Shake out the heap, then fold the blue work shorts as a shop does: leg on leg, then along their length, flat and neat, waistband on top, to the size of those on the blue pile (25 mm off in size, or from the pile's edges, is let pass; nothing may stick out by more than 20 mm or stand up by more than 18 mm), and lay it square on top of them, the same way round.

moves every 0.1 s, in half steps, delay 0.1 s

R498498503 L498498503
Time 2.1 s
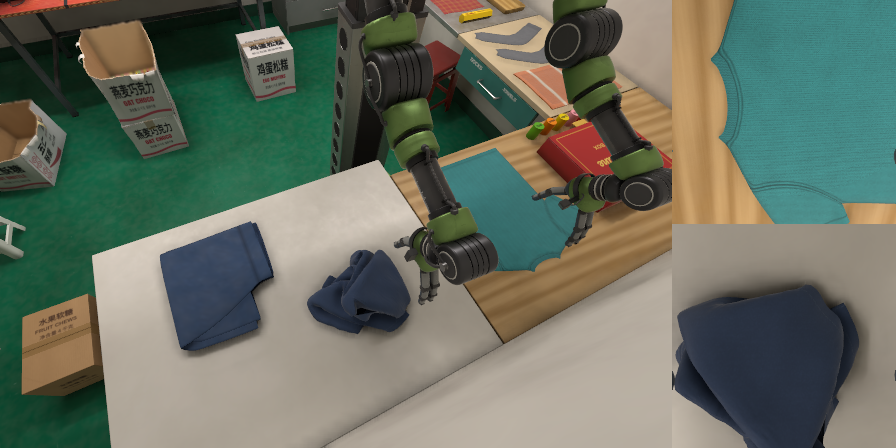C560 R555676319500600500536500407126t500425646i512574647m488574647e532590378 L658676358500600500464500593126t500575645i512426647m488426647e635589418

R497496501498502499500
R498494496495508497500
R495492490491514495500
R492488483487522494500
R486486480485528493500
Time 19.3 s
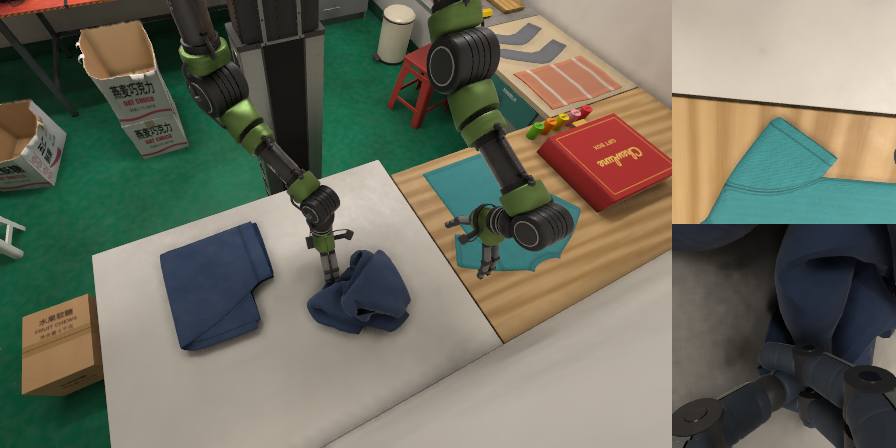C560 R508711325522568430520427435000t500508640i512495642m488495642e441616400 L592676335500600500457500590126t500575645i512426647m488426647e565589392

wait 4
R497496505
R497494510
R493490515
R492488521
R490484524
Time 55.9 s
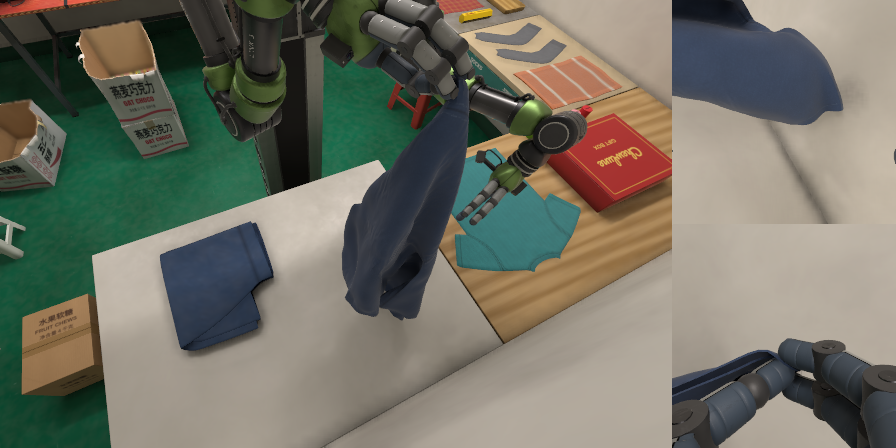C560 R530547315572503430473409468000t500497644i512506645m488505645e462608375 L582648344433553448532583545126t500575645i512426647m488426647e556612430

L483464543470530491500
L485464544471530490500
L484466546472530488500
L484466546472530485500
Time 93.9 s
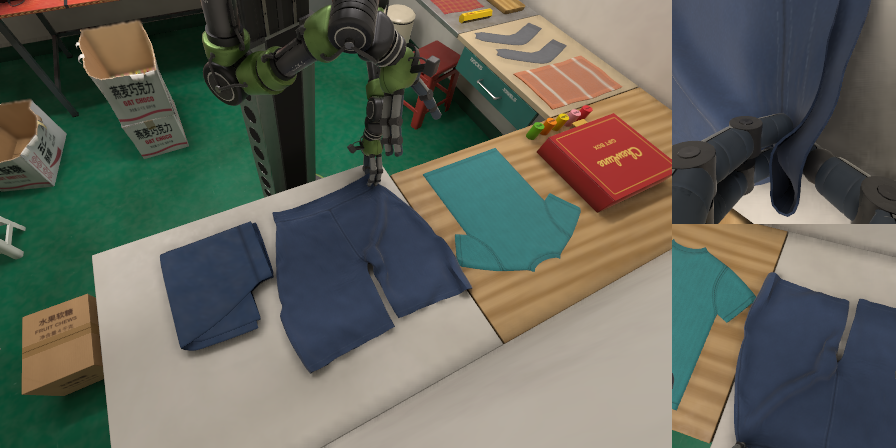C560 R546612368542581459432498427126t500424646i512574647m488574647e448616411 L541711412509575434467564569000t500506646i512496647m488494648e529613509

hold
hold
hold
hold
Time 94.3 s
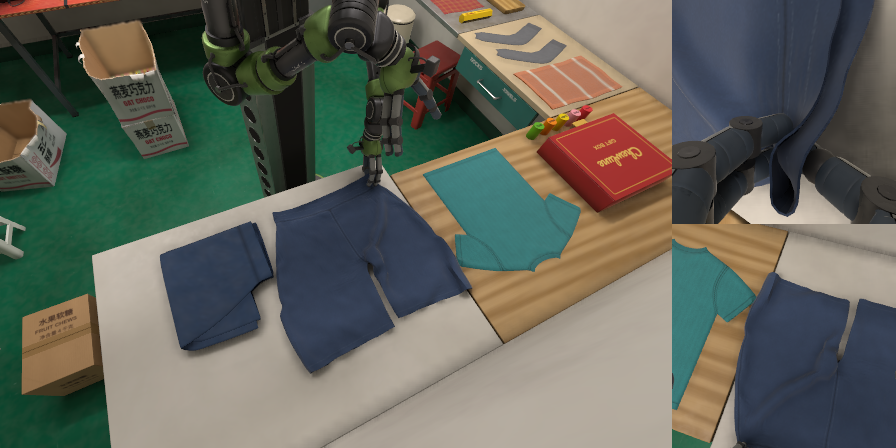C560 R546612368542581459432498427126t500424646i512574647m488574647e448616411 L541711411509575434467564569000t500506646i512496647m488494648e530613509

R499500502
R499504502
R499510502e500512500 L499498502e499510506
R497516501e500520500 Le498516511
R497524501e503528499 Le498524515
R499528502e503532499 Le498526515
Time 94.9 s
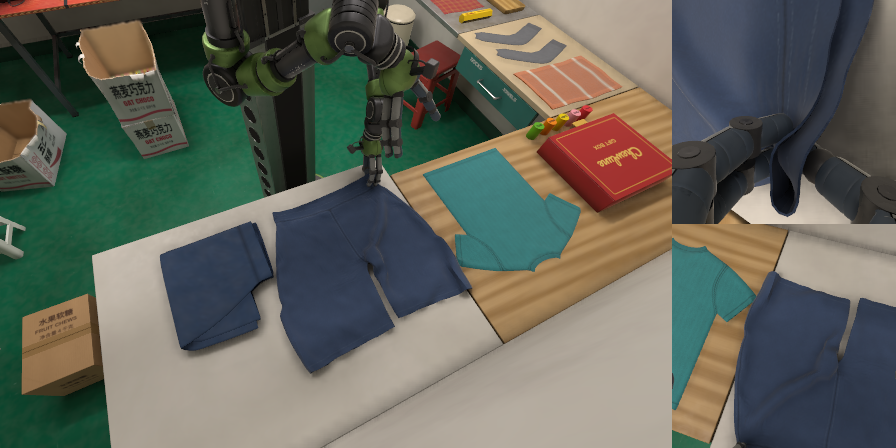C560 R546614368542581459432498427126t500424646i512574647m488574647e448619411 L541711411509575434467564569000t500506646i512496647m488494648e529616510

R499534502e501536498 L499498502e497530517
R499538502e501540498 Le499534518
R499542502e500544500 Le499538518
R499546502e500548500 Le497542520
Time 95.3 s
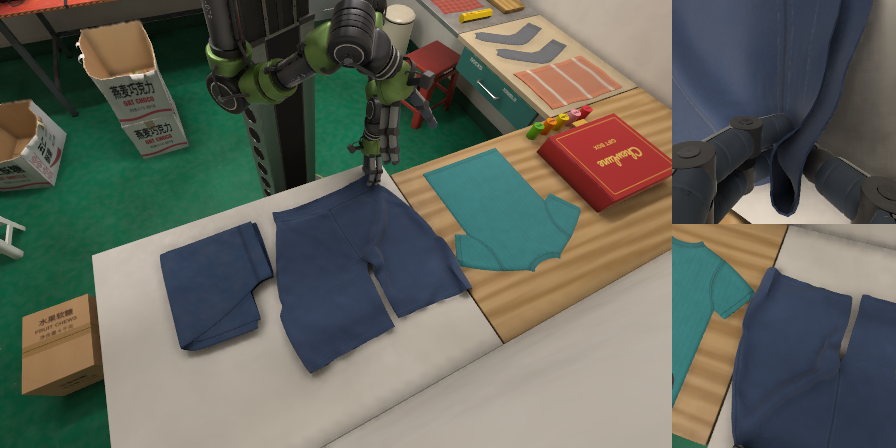C560 R546620368542581459432498427126t500424646i512574647m488574647e448625411 L541710411509575434467564569000t500506646i512496647m488494648e529621513

R499550502e500552500 Le497544520
R499552502e500554500 Le499548518
R497554501e500554500 Le497548517
R497556501e499554502 Le498548515
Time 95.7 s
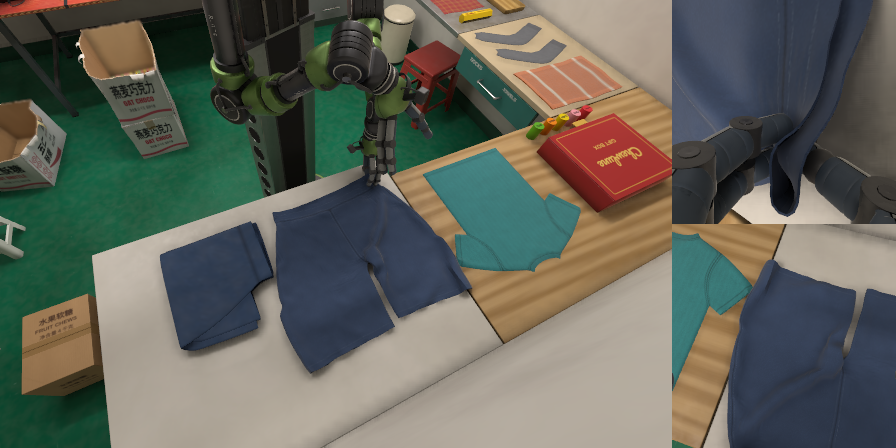C560 R546628368542581459432498427126t500424646i512574647m488574647e448634411 L541710411509575434467564569000t500506646i512496647m488494648e528629516

R497556501e497554501 Le498548515
R499556502e499554502 Le499548513
R499554502e500554500 Le498550511
R500552500e501554498 Le498550511
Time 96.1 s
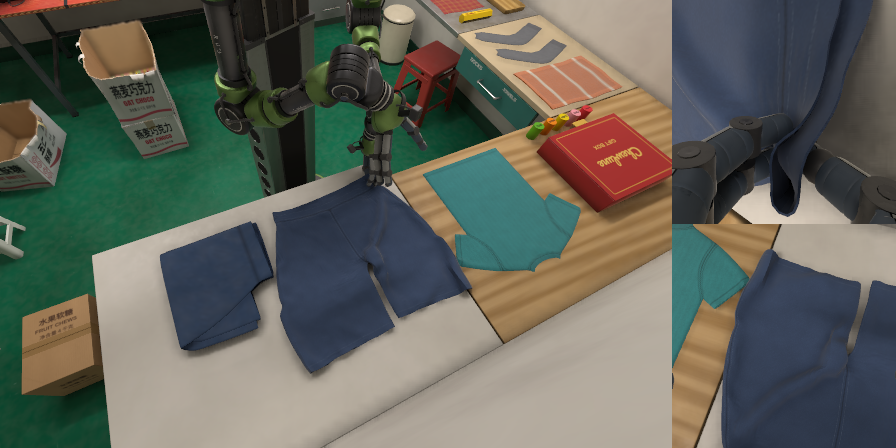C560 R546638368542581459432498427126t500424646i512574647m488574647e448643411 L541710411509575434467564569000t500506646i512496647m488494648e528637519

R500550500e503554499 Le499550509
R500548500e504554498 Le499550509
R499544502e504550498 Le499548506
R499538502e503544499 L498500499e500542504
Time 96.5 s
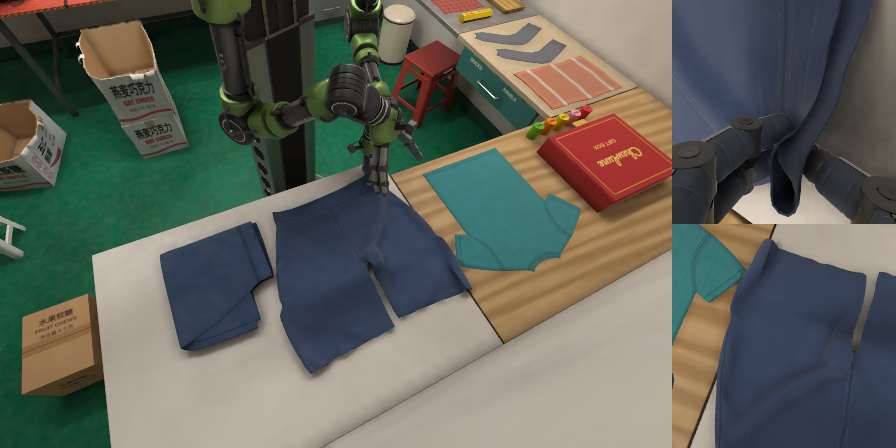C560 R546647368542581459432498427126t500424646i512574647m488574647e448652411 L541710412509575434467564569000t500506646i512496647m488494648e528645520

R499532502e501536498 Le501536503
R497528501e500530500 Le499528502
R497524501e500524500
R497518501e500518500
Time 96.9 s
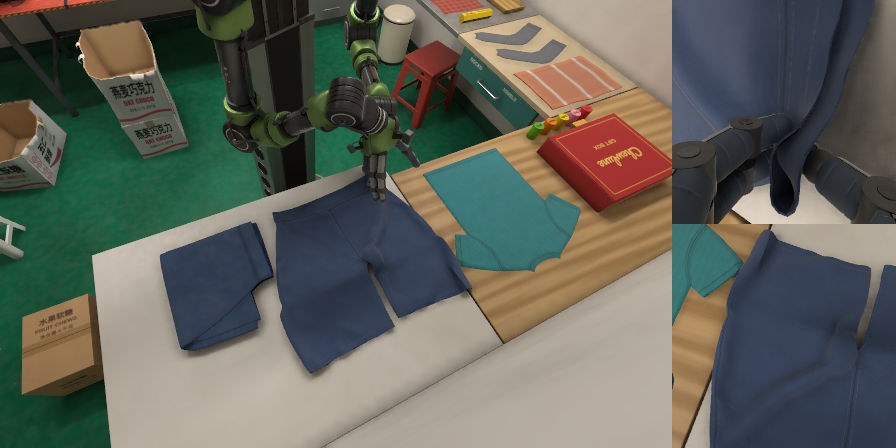C560 R546652368542581459432498427126t500424646i512574647m488574647e448657411 L541710411509575434467564569000t500506646i512496647m488494648e528651521

hold
hold
hold
hold
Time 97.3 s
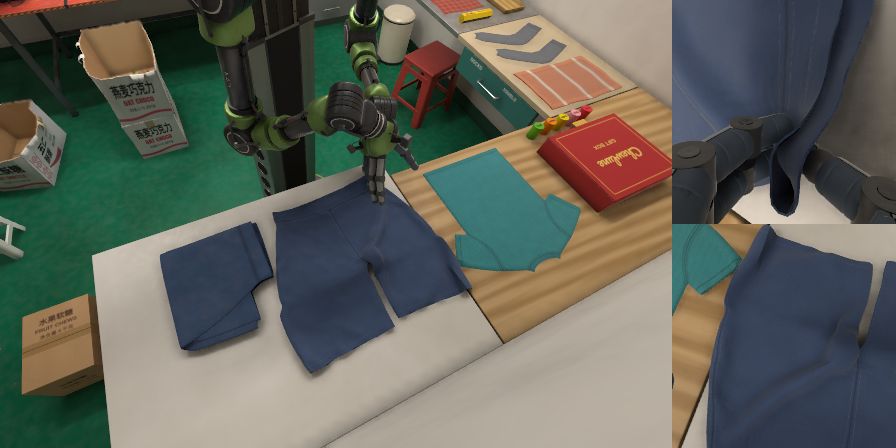C560 R546654368542581459432498427126t500424646i512574647m488574647e448659410 L541710411509575434467564569000t500506646i512496647m488494648e528652521

R509506494502502501500t500503500i500499500m500498500
R520512486503504502500t500508503i500494502m500494502
R536522475506508506500t500505500i500496500m500496500
R546528467508510507500i500497499m500496499
R557534460509512508500t500500498m500498499
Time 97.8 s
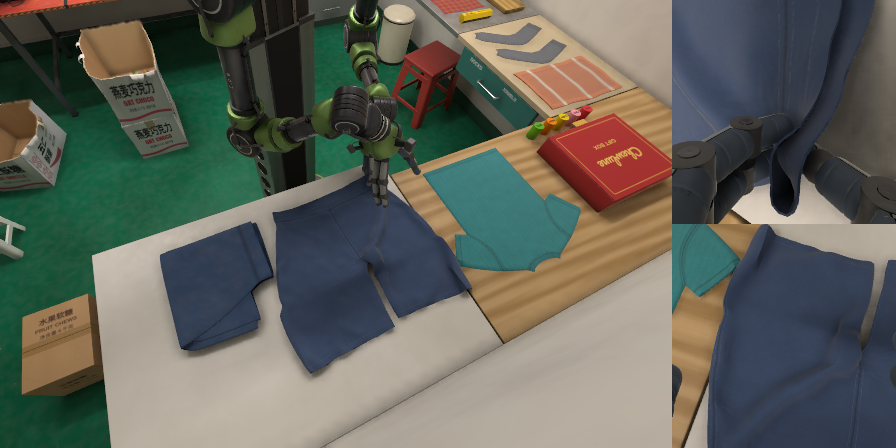C560 R550656366539583460430498429121t500431647i512569648m488569648e454659408 L541710411509575434467564569000t500506646i512496647m488494648e528652521

R563538454511514509500t500505499i500495499m500494499
R568540450511514509500t500509499i500491499m500496499
R570540451511514509500t500511500i500492500m500492500
R570540451511514509500t500506500m500495500 L499500502
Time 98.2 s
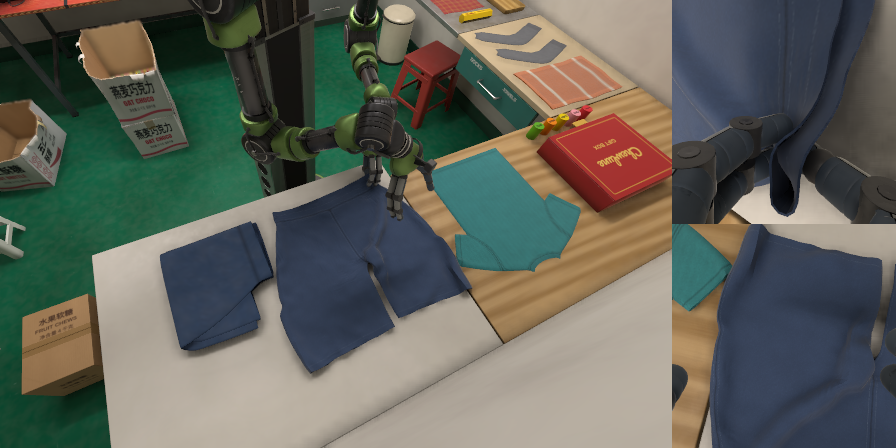C560 R560663358531587462425499434108t500437646i512562647m488563646e466658401 L541710411509575434467564569000t500506646i512496647m488494648e528652521

R570540451511514509500t500506500i500492500m500491500
R568540450511514509500i500495500m500495500
R568540450511514509500t500507500i500492500m500492500
R568540450511516509500t500509500
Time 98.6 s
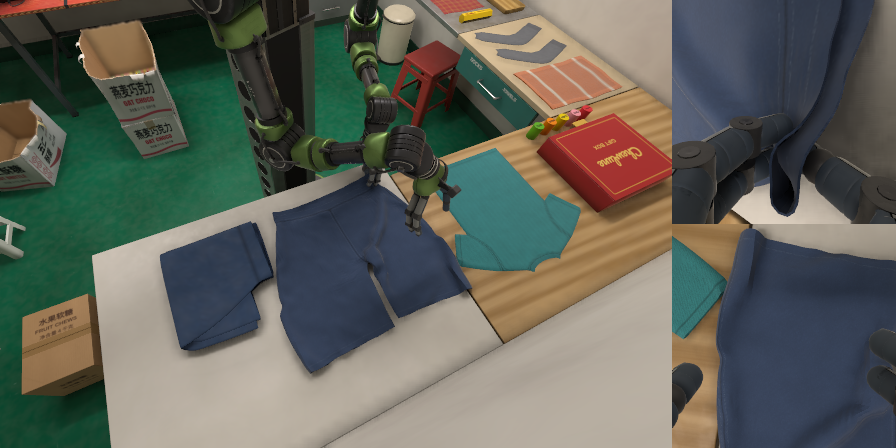C560 R572670350523591466420498441094t500444646i512555647m488555646e478656394 L541711411509575434467564569000t500506646i512496647m488494648e528652521

R570540451512516507500i500492500m500491500
R568542450514514508500t500502500i500498500m500497500
R565544451514514508500t500510499i500490500m500490500
R559550449516514508500t500504500i500495500m500495500
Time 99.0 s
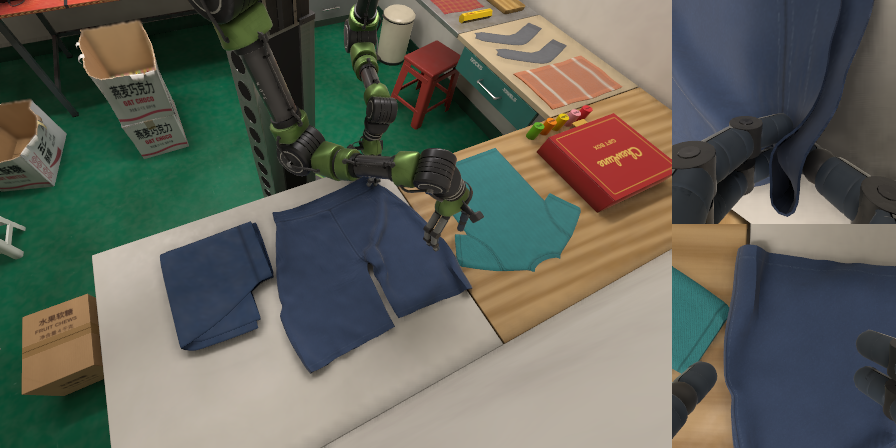C560 R584678341515595471415498448080t500451646i512549647m488548646e490650387 L541711411509575434467564569000t500506646i512496647m488494648e528652521

R553556448517514506500t500504500i500495500m500495500
R548560447520514505500t500503500i500495500m500496500
R547560449520512505500t500506500i500496500m500496500
R544556452520512505500t500503500i500497500
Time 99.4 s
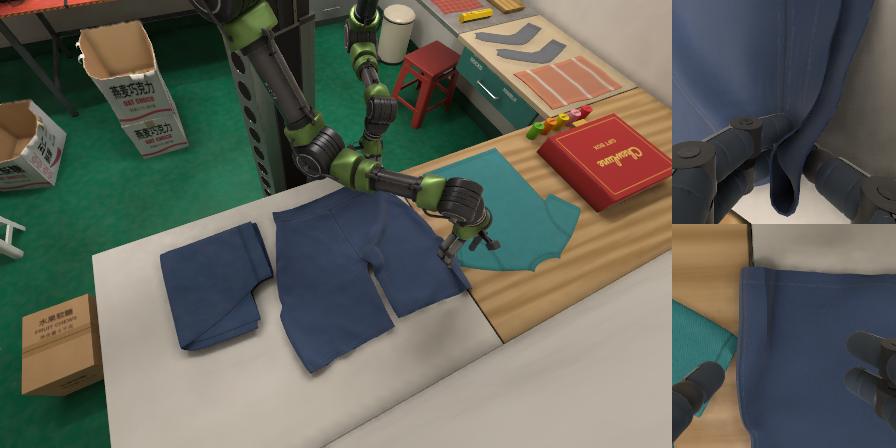C560 R594688333508598481411499455068t500457646i512542647m488542647e501643379 L541711411509575434467564569000t500506646i512496647m488494648e528652521

R539552456517512506500t500504500i500497500m500496500
R531542465514510504500t500510498i500491499m500491499
R523532474511508502500t500502500i500498500m500498500
R512518484t500498500
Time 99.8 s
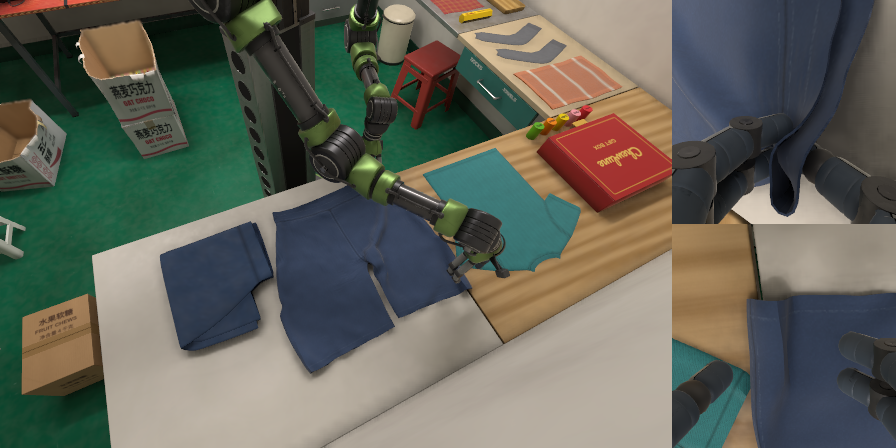C560 R600696326504599490408500461054t500465645i512536646m488536646e510633371 L541711411509575434467564569000t500506646i512496647m488494648e528652521

hold
R500500500500500500500i500501500m500502500
hold
hold
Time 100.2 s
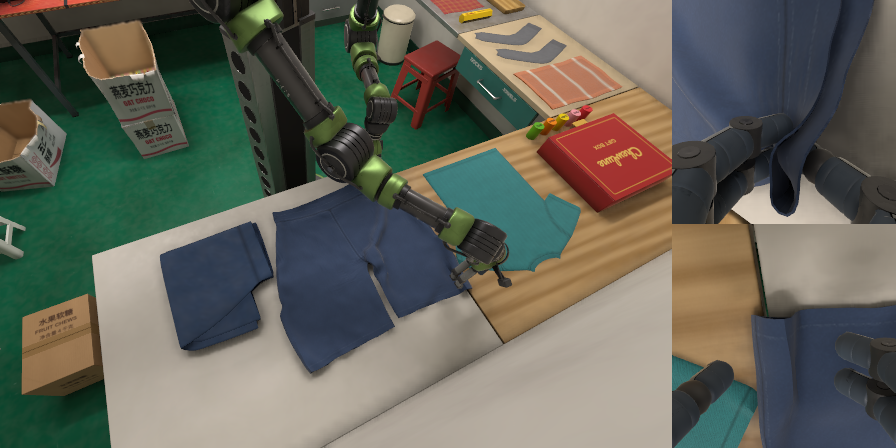C560 R602698324504600492408500462059t500461645i512538647m488537646e512631370 L541711411509575434467564569000t500506646i512496647m488494648e528652521

hold
R499502502t500501500i500499500m500499500
R502506501502500501500m500500501
R505512503t500505500i500496500m500496500
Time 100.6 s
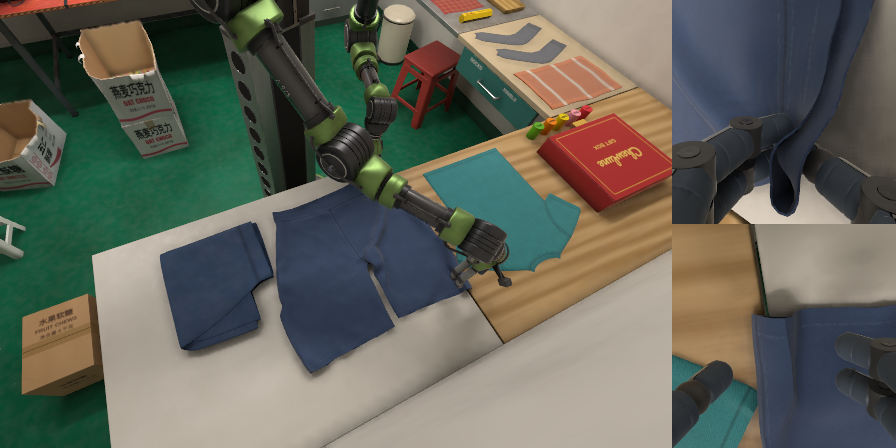C560 R602698325503600492408500462059t500461645i512537647m488538647e512631369 L541711411509575434467564569000t500506646i512496647m488494648e528652521

R507516504503500502500t500503500m500497500
R509522505t500506499i500495499m500495499
R509522505504500500500t500514497i500489498m500489498
R508526507504500500500t500502500i500499500m500499500
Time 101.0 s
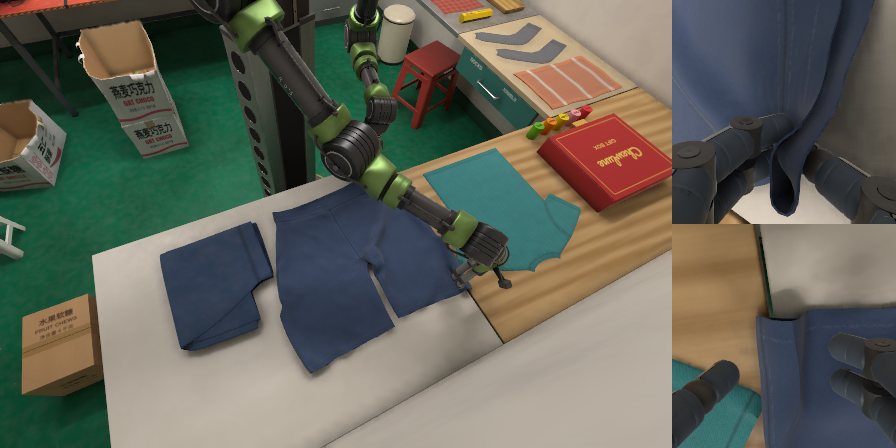C560 R603702325502600494408500462046t500468644i512532646m488532646e515628368 L541711411509575434467564569000t500506646i512496647m488494648e528652521

R509524505504500500500t500508499i500493499m500493499
R507526504t500497502i500501501m500501501
R507526504502500501500m500499501
R503526502502500501500m500501501
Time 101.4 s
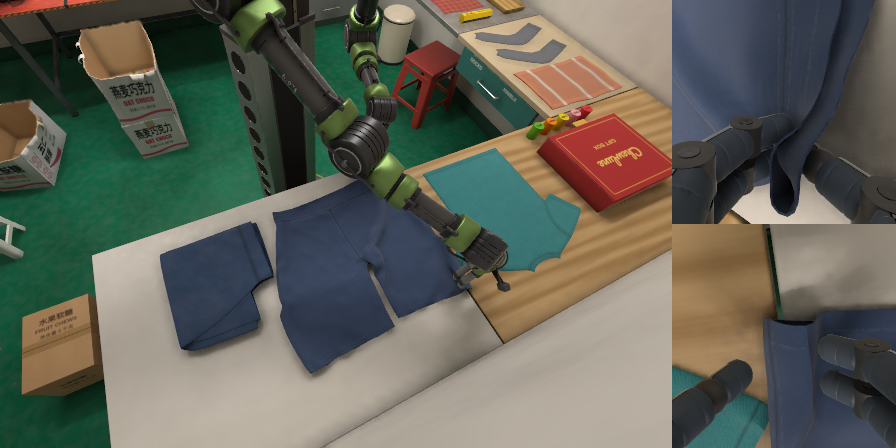C560 R605707326502600496408500462041t500471645i512529646m488529646e520621365 L541711411509575434467564569000t500506646i512496647m488494648e528652521

R500522504e544418470
R495514504e528446482
R492508505e505490496
R493504503e492508505
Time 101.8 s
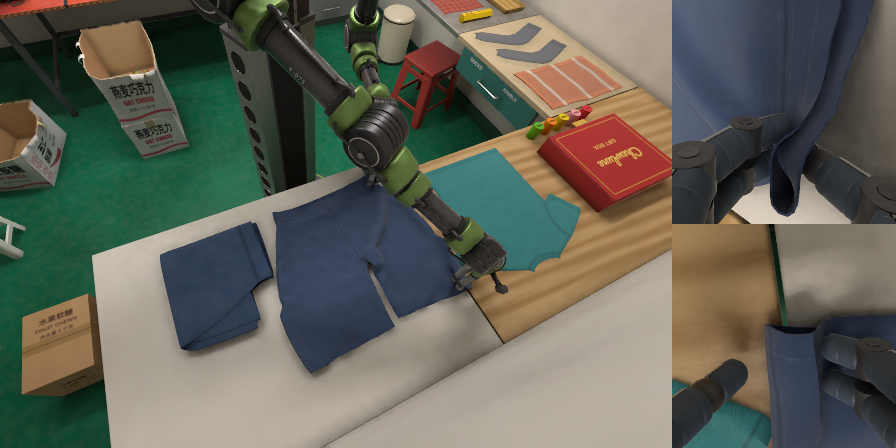C560 R605710326501600497408500462043t500470646i512529646m488529647e525612362 L541711411509575434467564569000t500506646i512496647m488494648e528652521

Re492510505
Re496504502
Re497500501
Re499498502
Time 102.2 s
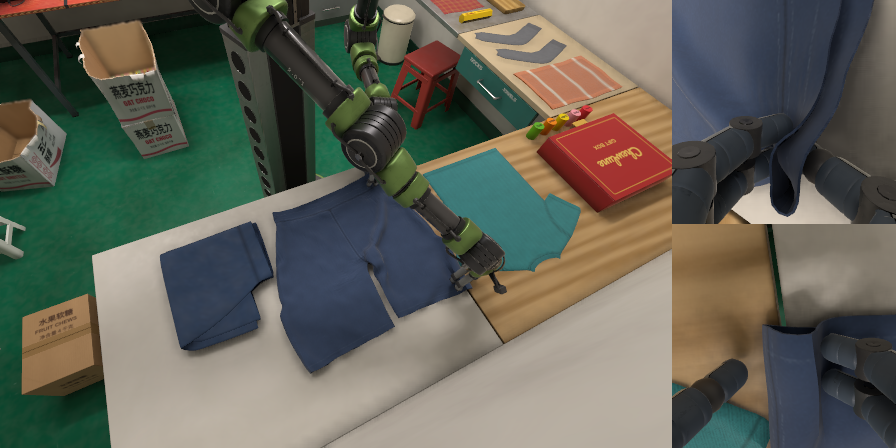C560 R605711326501600497408500462043t500470646i512529646m488529647e524613362 L541711411509575434467564569000t500506646i512496647m488494648e528652521

Re499498502
Re499498502
Re499498502
Re499498502
Rt500505500i500496500m500496500
R499500502495500497500t500513500i500488500m500488500
R496504502491500495500t500503499i500498500m500498500
R495506504487500494500t500513496i500490498m500490498
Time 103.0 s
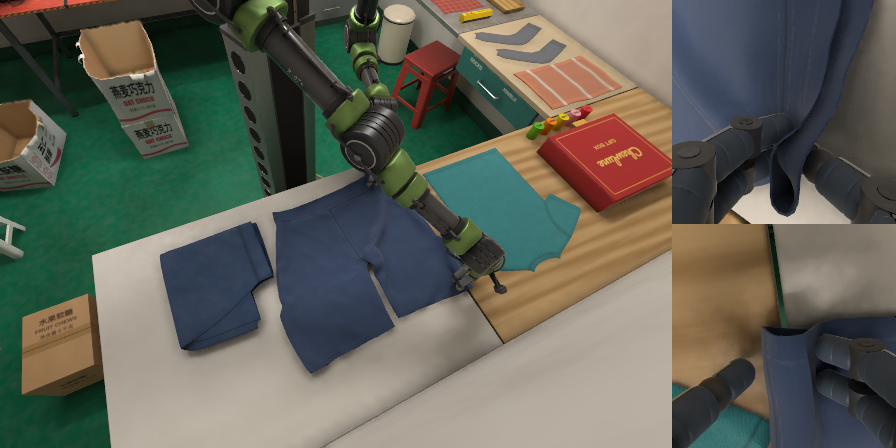C560 R605711326502600495408500462028t500478646i512523647m488523647e522618364 L541711411509575434467564569000t500506646i512496647m488494648e528652521

R495506504487500494500t500499500i500499500m500500499
R497506505487500494500t500497501i500501500m500501500
R497506505488500493500t500490502i500507501m500507501
Rt500491501i500508501m500508501
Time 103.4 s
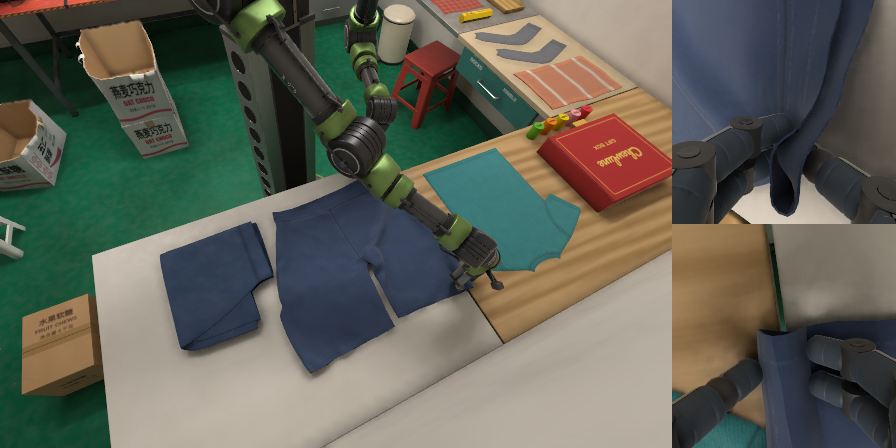C560 R605712326506599488408501462030t500476645i512523646m488522646e516627369 L541711411509575434467564569000t500506646i512496647m488494648e528652521

R496504502m500508501
Rt500496500i500504500m500508501
Rt500501500i500499500m500505501
Ri500499500
Rt500504500i500496500m500500502
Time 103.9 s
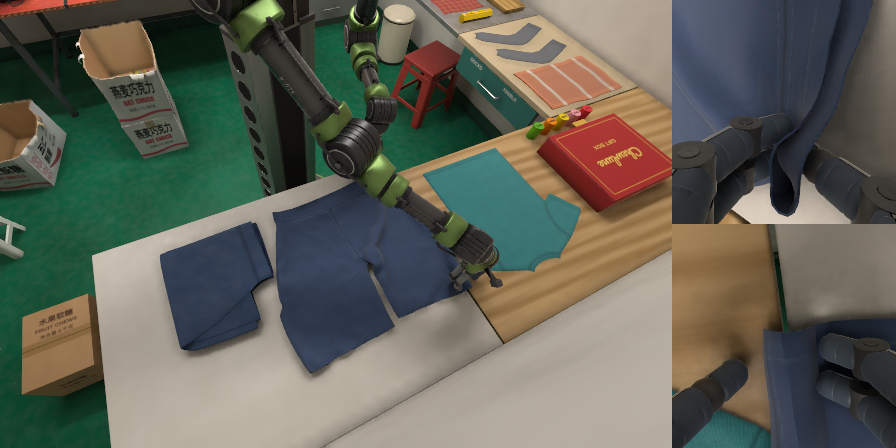C560 R605712327507599486408501462039t500471646i512528647m488526645e515629370 L541711411509575434467564569000t500506646i512496647m488494648e528652521

Rt500506498i500496499m500498500
Rt500502500i500497500m500499501
Rt500506499i500496499m500497500
Rt500499501i500500501m500500501
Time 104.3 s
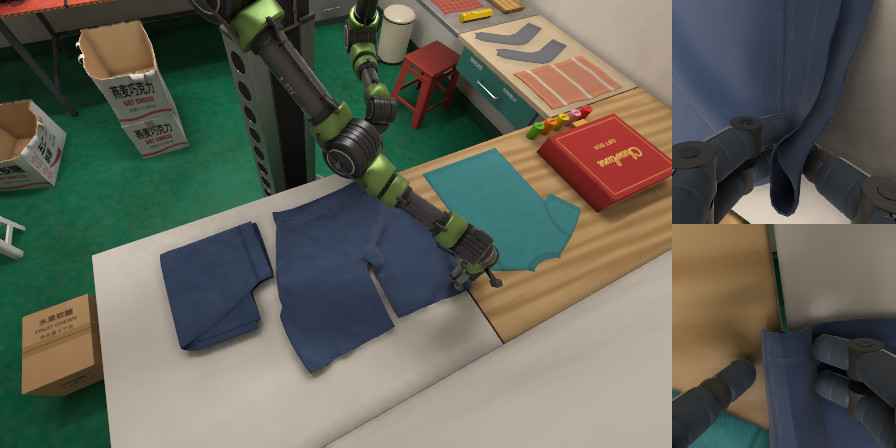C560 R605712326507599486408501462032t500475645i512525646m488525645e515629370 L541711411509575434467564569000t500506646i512496647m488494648e528652521

Rt500505499i500496499m500497500
Rt500500501i500499500m500499501
Rt500503500i500496500m500497501
hold
Rm500497501
Rt500507498i500496499m500497500
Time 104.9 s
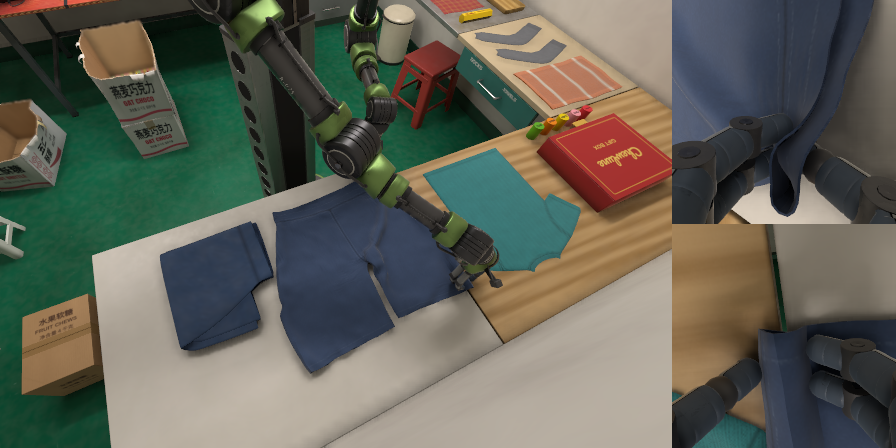C560 R605712326507599486408501462025t500479645i512520647m488521646e515629370 L541711411509575434467564569000t500506646i512496647m488494648e528652521

Rt500512496i500492497m500493498
Rt500513496i500491497m500493498
Rt500514494i500489496m500489497
Rt500509497i500492498
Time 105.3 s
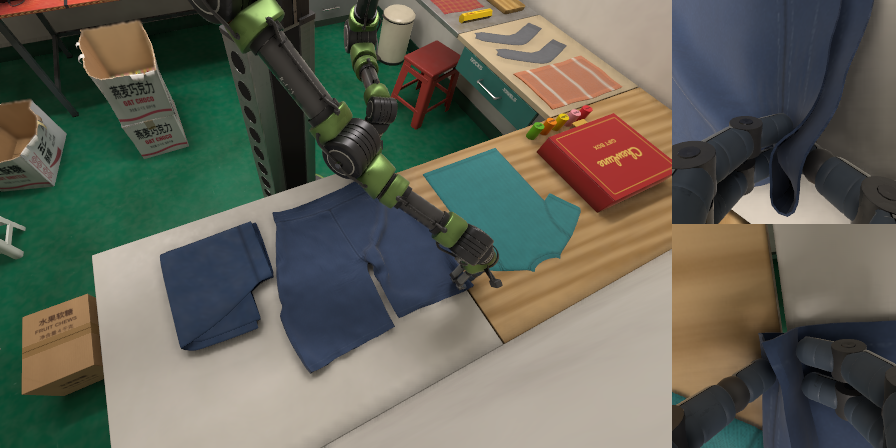C560 R605713326507599486408501462007t500490642i512513644m488515644e515629370 L541711411509575434467564569000t500506646i512496647m488494648e528652521

Rt500507497i500493498m500492498
Rt500505499i500494499m500494499
Rt500508497i500492498m500493498
Rt500516491i500485493m500486494
Rt500518489i500483492m500484493
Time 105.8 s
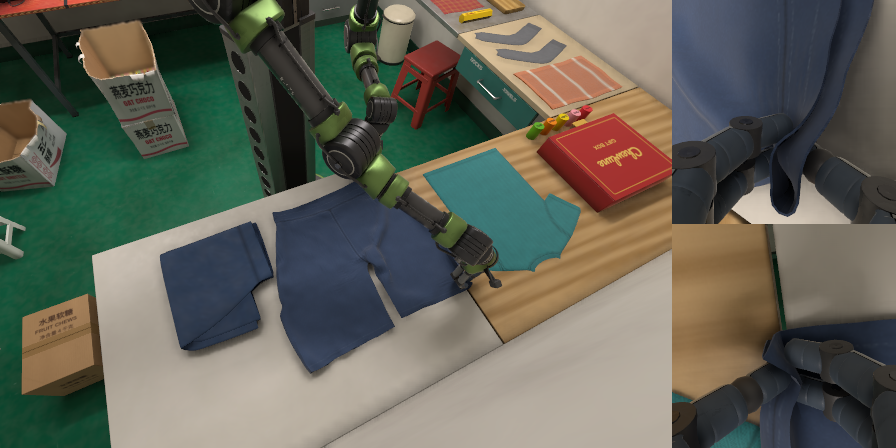C560 R605713326507599486408501462000t500496640i512508644m488508643e515629370 L541711411509575434467564569000t500506646i512496647m488494648e528652521

Rt500519489i500483492
Rt500518489
Ri500483492m500485493
Rt500518489i500482492
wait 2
R496492500498500499500 L497496501499502497500
R494486499m500484493 L496492500498506492500
R491474499497500498500t500519489 L494486499497510486500
R489466498495500497500 L492480498496514484500
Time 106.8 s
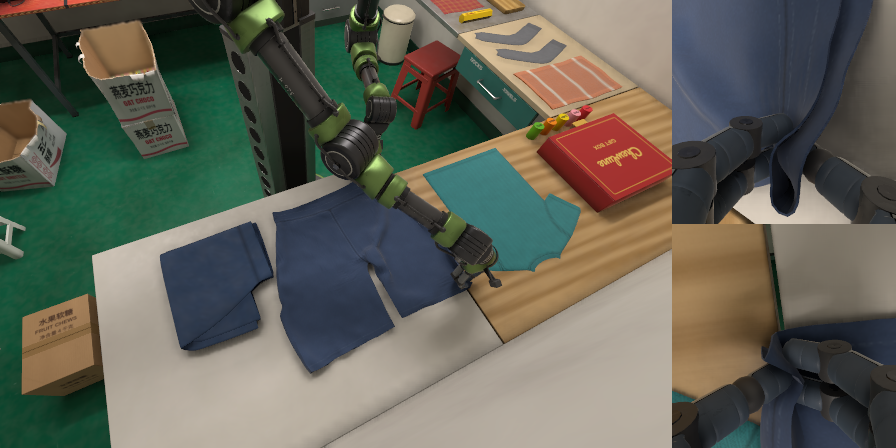C560 R605711326508599485408501462000t500496641i512508644m488508643e513631371 L540710411510574433471566569000t500506646i512496647m488494648e529652522

R487458499494500499500 L491476499495516481500
R485454498492500498500i500482491 L489474498495518478500
R483450497492500498500m500484492 L489472498494520475500
R483450497493500496500 L489472495494520475500
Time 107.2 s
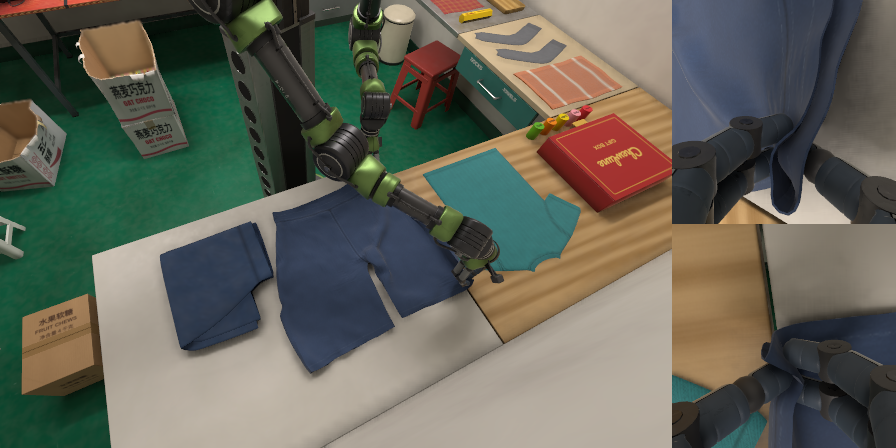C560 R603704326509598481408501462000t500496641i512508644m488508644e508637374 L539706411511571430486570570000t500506646i512496647m488494648e532651524

R483452494493500496500 L489472495495522474500
R478454494495500497500 L486474496498520473500
R473454491493500496500 L484476495502522471500
R466456486496500495500 L483478494504522467500
